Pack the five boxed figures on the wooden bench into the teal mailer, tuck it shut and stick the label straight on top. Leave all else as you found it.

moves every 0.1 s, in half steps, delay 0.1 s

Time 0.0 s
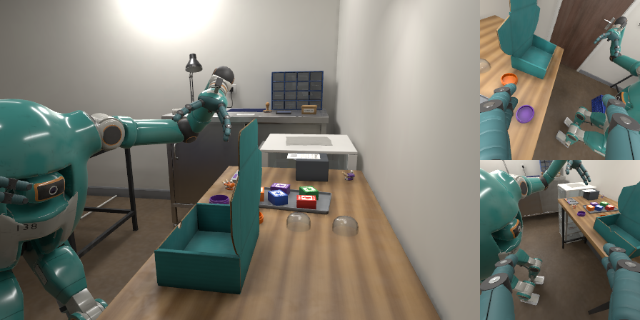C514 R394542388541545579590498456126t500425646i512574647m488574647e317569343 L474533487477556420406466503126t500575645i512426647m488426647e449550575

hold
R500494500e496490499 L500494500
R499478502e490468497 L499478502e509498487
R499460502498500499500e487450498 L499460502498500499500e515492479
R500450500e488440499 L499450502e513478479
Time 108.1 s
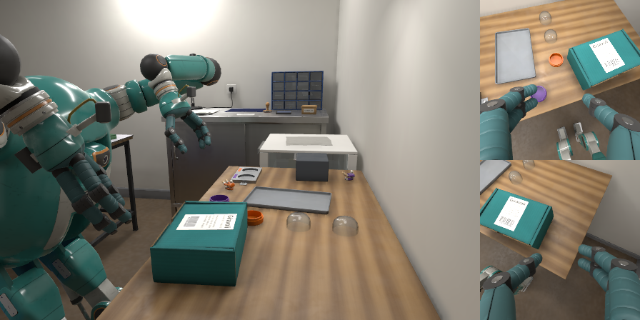C514 R457541361551585516530500405055t500464646i512536646m488535647e353483348 L470542468545585471446500416069t500544646i512457647m488458646e473495554

done
